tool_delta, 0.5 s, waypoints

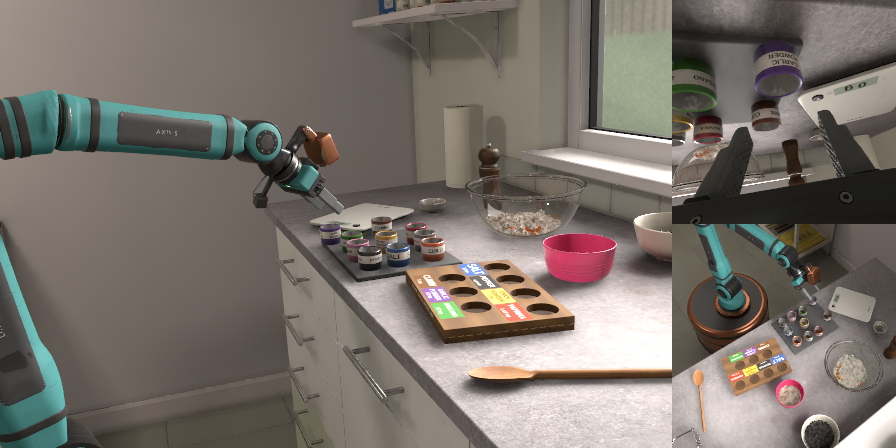R -41 316 1399, 57 71 41, -59 1 81, 60. Camera 410, -2 25 97, 100 7 0

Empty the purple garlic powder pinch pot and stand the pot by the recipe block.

R505504508498500500500
